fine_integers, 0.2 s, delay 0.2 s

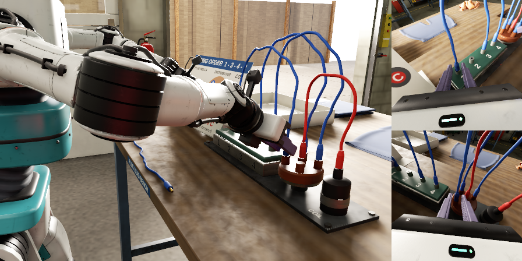R 620 -193 110, 75 36 -55, 44 -90 0, 28. L 623 134 106, 72 -41 -57, -49 -87 0, 28. Base. Camera 190 -866 380, 28 92 -28, 96 -30 0
62031,-19316,10978,-25322,-5873,-13585,2838,62289,13360,10588,25035,-6559,13167,2826,0,0,0

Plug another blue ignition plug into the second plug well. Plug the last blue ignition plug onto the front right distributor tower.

56952,-21187,12027,-25694,-6635,-13050,2838,57555,15250,11560,25394,-7106,12683,2826,-10,-5,-3
